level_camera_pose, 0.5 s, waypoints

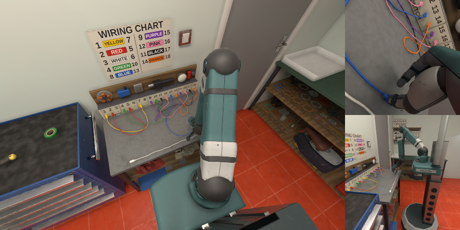R 152 790 490, 33 93 14, -38 0 92, 8, tips 15 30 124, 15 64 126, 6 43 74. Base. Camera 828, 0 80 60, 100 0 0
R538698373533593514462500592008t500500500i500500500m500500500 B500500500

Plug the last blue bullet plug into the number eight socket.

R541697373543587525451499587009t499500499m501499498 B500500501
